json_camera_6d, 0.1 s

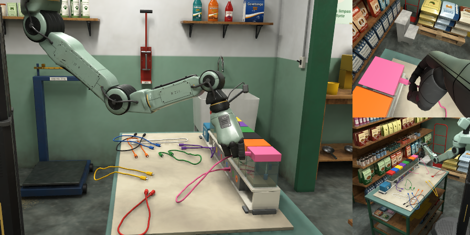R 213 124 1163, 32 76 57, 4 59 -81, 0, tips 18 49 130, 24 66 133, 8 54 76, -14 52 67. Base. Camera 595, 2 -97 -24
{"arm": {"position": [0.213, 0.124, 1.163], "rotation": [0.947, -0.280, -0.156, 0.039, 0.586, -0.809], "gripper": 0.000, "thumb": [0.018, 0.049, 0.130], "index": [0.024, 0.066, 0.133], "middle": [0.008, 0.054, 0.076], "ring": [-0.014, 0.052, 0.067]}, "base": [0.000, 0.000, 0.000]}

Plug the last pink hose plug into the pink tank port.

{"arm": {"position": [0.220, 0.119, 1.164], "rotation": [0.931, -0.360, -0.063, 0.065, 0.333, -0.941], "gripper": 0.000, "thumb": [0.027, 0.078, 0.108], "index": [0.031, 0.037, 0.108], "middle": [0.008, 0.054, 0.076], "ring": [-0.014, 0.052, 0.067]}, "base": [0.000, 0.000, 0.000]}
